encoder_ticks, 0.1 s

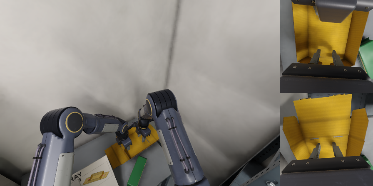R joints -16 64 -26 84 14 39 -117, 531 -155 14, -3 10 -99, -94 -33 0, 40. L joints -22 67 3 84 -29 36 -22, 491 -47 31, 4 -10 -99, -94 -33 0, 40. Torso joints 462. Base. Camera 55 -22 793, 76 -20 -62, -25 -97 0
1868,2772,1755,3000,2203,2489,718,40,1798,2806,2086,3007,1713,2462,1793,40,462,0,0,2048

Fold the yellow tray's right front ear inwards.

1859,2746,1752,3017,2195,2498,722,0,1798,2832,2080,2994,1711,2448,1799,40,461,0,0,2048
